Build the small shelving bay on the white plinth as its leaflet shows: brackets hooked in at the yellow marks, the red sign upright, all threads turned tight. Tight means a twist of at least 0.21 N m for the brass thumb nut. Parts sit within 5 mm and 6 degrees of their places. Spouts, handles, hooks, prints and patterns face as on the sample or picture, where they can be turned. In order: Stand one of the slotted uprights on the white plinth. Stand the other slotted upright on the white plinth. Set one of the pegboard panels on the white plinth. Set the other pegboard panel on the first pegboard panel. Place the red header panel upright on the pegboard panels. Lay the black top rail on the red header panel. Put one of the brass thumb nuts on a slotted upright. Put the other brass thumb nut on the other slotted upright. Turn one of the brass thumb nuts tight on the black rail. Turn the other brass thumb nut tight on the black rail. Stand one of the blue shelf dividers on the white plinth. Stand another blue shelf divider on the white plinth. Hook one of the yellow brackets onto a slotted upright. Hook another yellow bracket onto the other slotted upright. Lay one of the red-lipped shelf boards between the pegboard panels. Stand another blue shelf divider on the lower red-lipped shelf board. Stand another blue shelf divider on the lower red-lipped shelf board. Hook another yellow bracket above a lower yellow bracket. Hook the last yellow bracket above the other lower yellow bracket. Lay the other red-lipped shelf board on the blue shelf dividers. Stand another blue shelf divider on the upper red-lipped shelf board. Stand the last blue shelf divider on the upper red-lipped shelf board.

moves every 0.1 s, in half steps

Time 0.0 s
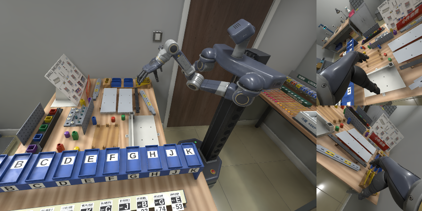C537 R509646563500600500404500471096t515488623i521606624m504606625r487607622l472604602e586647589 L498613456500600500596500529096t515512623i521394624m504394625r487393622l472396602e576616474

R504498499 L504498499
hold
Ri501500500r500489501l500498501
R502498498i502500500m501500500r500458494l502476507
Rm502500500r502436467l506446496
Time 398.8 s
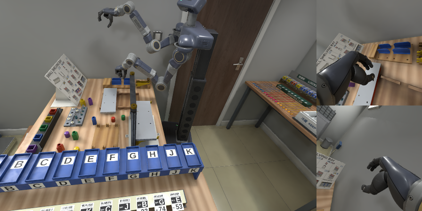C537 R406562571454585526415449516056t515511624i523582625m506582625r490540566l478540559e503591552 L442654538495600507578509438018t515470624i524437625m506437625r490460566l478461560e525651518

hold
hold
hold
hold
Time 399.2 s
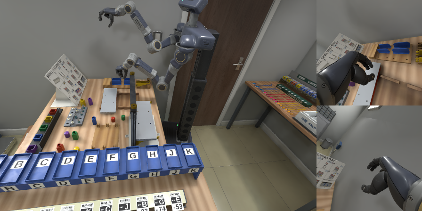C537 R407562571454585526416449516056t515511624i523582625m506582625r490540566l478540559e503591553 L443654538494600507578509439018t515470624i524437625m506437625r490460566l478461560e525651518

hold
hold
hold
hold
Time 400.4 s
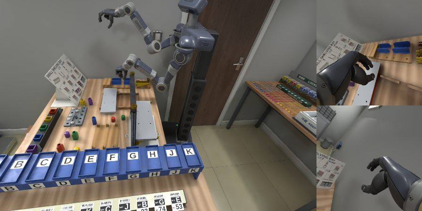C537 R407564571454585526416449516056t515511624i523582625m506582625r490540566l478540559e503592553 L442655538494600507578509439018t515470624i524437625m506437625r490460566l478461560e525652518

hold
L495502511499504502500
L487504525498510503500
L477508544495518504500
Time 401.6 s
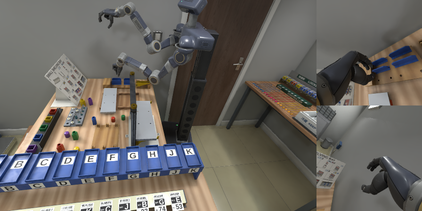C537 R407564571454585526415449516056t515511624i523582625m506582625r490540566l478540559e503592553 L424668575480598499537506407018t515470624i524437625m506437625r490460566l478461560e512642526

L473536580490530512500
L474536571490528512500
L474534559491524514500
L483530539494516510500
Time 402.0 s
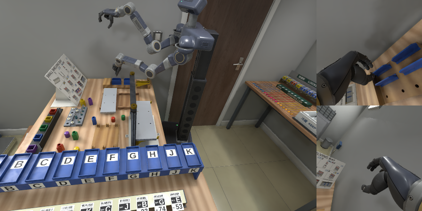C537 R407564571454585526415449516056t515511624i523582625m506582625r490540566l478540559e503592553 L418676589472596495518501402018t515470624i524437625m506437625r490460566l478461560e503632531

L490526520496508507500
L497516508
L502504501501502503500
hold
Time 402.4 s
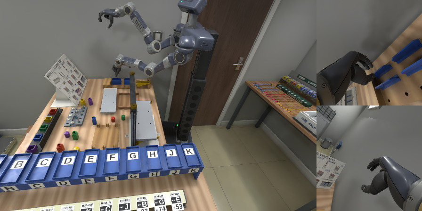C537 R407564571454585526415449516056t515511624i523582625m506582625r490540566l478540559e503592552 L416679591469595495516500401018t515470624i524437625m506437625r490460566l478461560e502630532

hold
hold
L502516501
L500530500
L501534498
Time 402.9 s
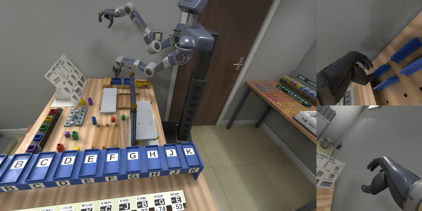C537 R407564571454585526415449516056t515511624i523582625m506582625r490540566l478540559e503592553 L416683591469595495516500401018t515470624i524437625m506437625r490460566l478461560e501629532

L503530499
L503528499
L503522499
L503512499
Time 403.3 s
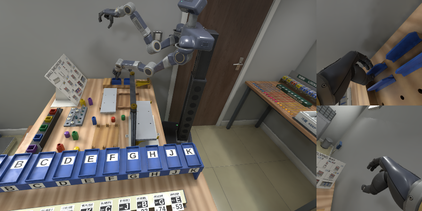C537 R407564571454585526415449516056t515511624i523582625m506582625r490540566l478540559e503592552 L416689591469595495516500401018t515470624i524437625m506437625r490460566l478461560e501628532

hold
hold
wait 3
L506498499
hold
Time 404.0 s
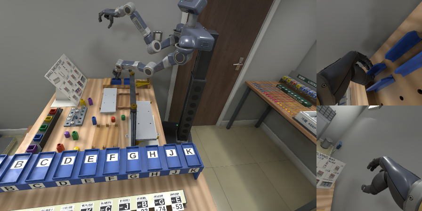C537 R407564571454585526415449516056t515511624i523582625m506582625r490540566l478540559e503592552 L416690591469595495516500401018t515470624i524437625m506437625r490460566l478461560e501629532

hold
hold
Lt500496500i500504500m500504500
Lm500505500
Lt500496500i500505500m500505500
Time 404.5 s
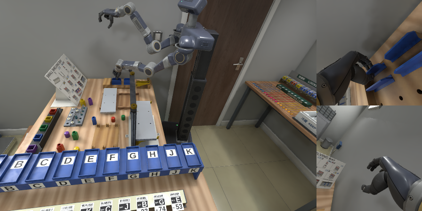C537 R407564571454585526415449516056t515511624i523582625m506582625r490540566l478540559e503592553 L416690591469595495516500401012t515467624i524440625m506440625r490460566l478461560e501629532

Lt500496500i500505500m500505500
Lt500496500i500505500m500505500
Lt500496500i500505500m500505500
Lt500496500i500505500m500505500
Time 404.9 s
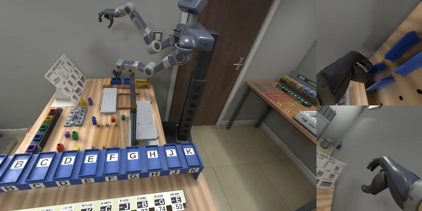C537 R407564571454585526415449516056t515511624i523582625m506582625r490540566l478540559e503592552 L416690591469595495516500401003t515463624i524445625m506446625r490460566l478461560e501629532

Lt500499500i500502500m500501500
Lt501489496i499504498m499504497r500499498l501500498
Lt502479491i497509495m499509494r500500497
Lt503473487i497512494m499512493l501500497
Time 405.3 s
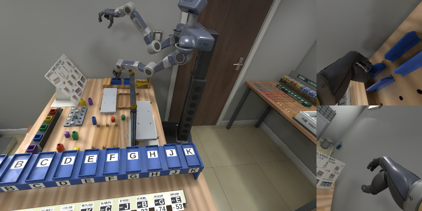C537 R407564571454585526415449516056t515511624i523582625m506582625r490540566l478540559e503592553 L416690591469595495516500401000t515461624i524447625m506447625r490460565l479461559e501629532

Lt503475488m499512493r500500497
Li497513494m499513493r500500497l501500497
Lr500500497
Lr500500497l501499498
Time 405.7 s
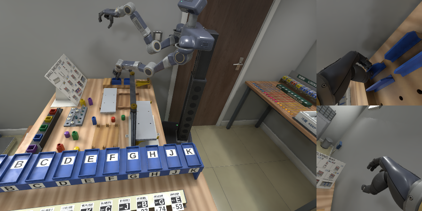C537 R407564571454585526415449516056t515511624i523582625m506582625r490540566l478540559e503592552 L416690591469595495516500401000t515460623i523447625m507447625r490460561l479461555e501629532

Lr500499497l500500498
hold
Lr500500498l501502502
hold
Ll502501503
Ll502501503
hold
Ll501501502
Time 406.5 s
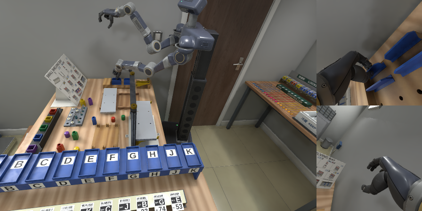C537 R407564571454585526415449516056t515511624i523582625m506582625r490540566l478540559e503592552 L416690591469595495516500401000t516460623i523447625m508447625r490460558l480464558e501629532

hold
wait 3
L503484499
L503468499
L506448499
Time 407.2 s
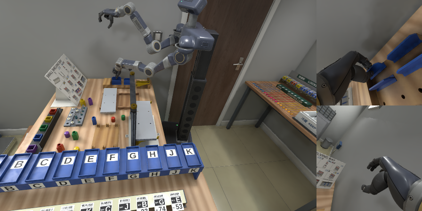C537 R407564571454585526415449516056t515511624i523582625m506582625r490540566l478540559e503592552 L416685591469595495516500401000t516460623i523447625m508447625r490460558l480464558e501629532

L507434497502498501500
L517436485508494505500e531536496
L529448469515490510500e555560485
L543456454521488516500
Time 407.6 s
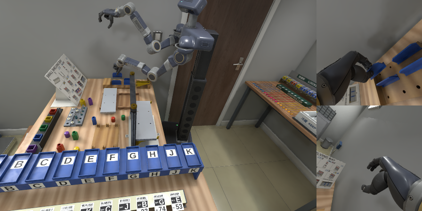C537 R407564571454585525415449516056t515511624i523582625m506582625r490540566l478540559e503593553 L420672587464593501521509403000t516460623i523447625m508447625r490460558l480464558e509638530

L551456445524486518500
L562458435524484518500
L568458427523484517500
L572460425521486516500
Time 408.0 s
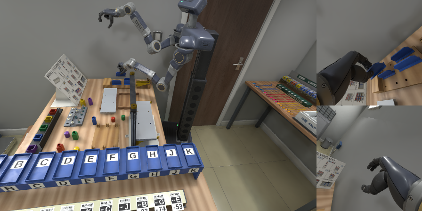C537 R407564571454585526415449516056t515511624i523582625m506582625r490540566l478540559e503592553 L433663573451586512529529409000t516460623i523447625m508447625r490460558l480464558e528653519

L572462425519488515500
L572466425516490512500
L571468422514492509500
L570470419512492507500
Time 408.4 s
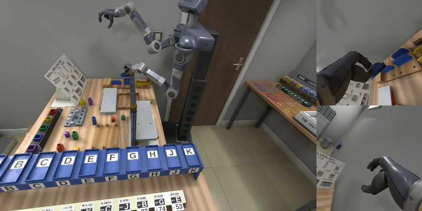C537 R407564571454585526415449516056t515511624i523582625m506582625r490540566l478540559e503592553 L448655556442580518532542415000t516460623i523447625m508447625r490460558l480464558e547659506

L570472419511494509500
L569474421509494508500
L568474420507496504500
L567476417505496503500
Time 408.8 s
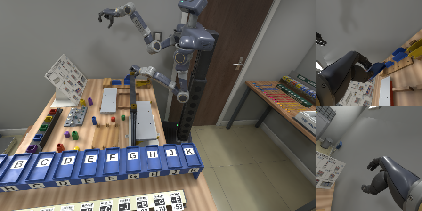C537 R407564571454585526415449516056t515511624i523582625m506582625r490540566l478540559e503592553 L463649539438575521532549419000t516460623i523447625m508447625r490460558l480464558e566658494

L565478416505498503500
L565480413503498502500e575472474
L563480412e568470486
L561482411
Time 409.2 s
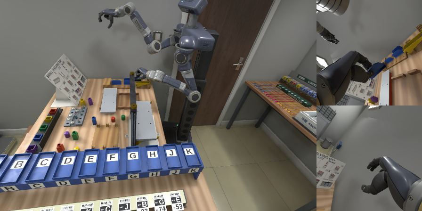C537 R407563571454585526415449516056t515511624i523582625m506582625r490540566l478540559e503592553 L477644520437574522533552421000t516460623i523447625m508447625r490460558l480464558e583652488

L560484410
L556484408498502499500
L554484407497504498500
L551486405495504497500e473516504
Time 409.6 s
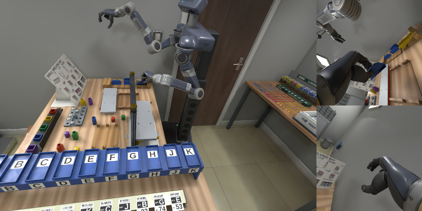C537 R407564571454585526415449516056t515511624i523582625m506582625r490540566l478540559e503592553 L489641500438575522531550419000t516460623i523447625m508447625r490460558l480464558e588650492

L548490402494504494500e465518485
L544492400493504493500e470508457
L541492398493504493500e493488429
L537492398492506495500e516468408
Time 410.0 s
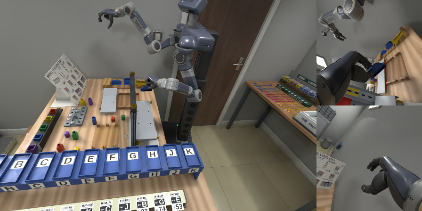C537 R407564571454585526415449516056t515511624i523582625m506582625r490540566l478540559e503592553 L499639478442579520530544415000t516460623i523447625m508447625r490460558l480464558e584651484

L533492395490508494500e523454401
L529494395486508491500e530434396
L521496395485508490500e529422398
L515500394483510489500e510426407
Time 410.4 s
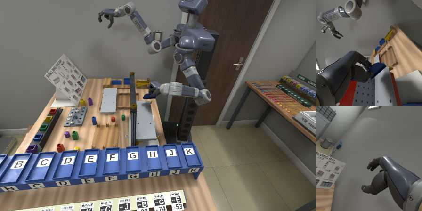C537 R407564571454585526415449516056t515511624i523582625m506582625r490540566l478540559e503593553 L504638455449585516527533410000t516460623i523447625m508447625r490460558l480464558e590637462

L508500394483510489500e484436417
L502502397482512487500e467446425
L494506397481512485500
L489510398479512484500
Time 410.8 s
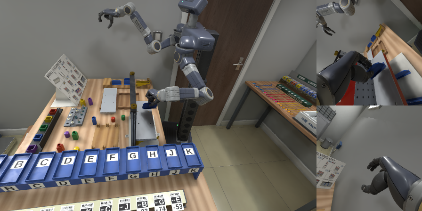C537 R407564571454585526415449516056t515511624i523582625m506582625r490540566l478540559e502592553 L504640431459591509520519404000t516460623i523447625m508447625r490460558l480464558e585624445

L483512399477514483500e441444436
L480514412478514486500e428470452
L482516432483510489500e428492471
L485518457488506493500e446502485
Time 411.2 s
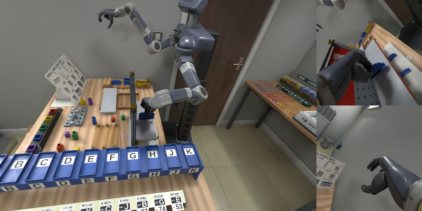C537 R406564571454585526415449516056t515511624i523582625m506582625r490540566l478540559e502592553 L500643413468595500512504401000t516460623i523447625m508447625r490460558l480464558e571617434

L490522479493502496500
L497518493497500498500
L502508501
hold
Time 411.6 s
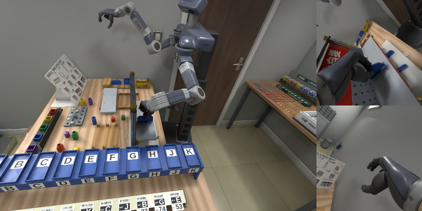C537 R407564571454585526415449516056t515511624i523582625m506582625r490540566l478540559e502593553 L498646411469595498512502401000t516460623i523447625m508447625r490460558l480464558e567617434

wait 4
L502498504
hold
hold
hold
L501502503502502501500
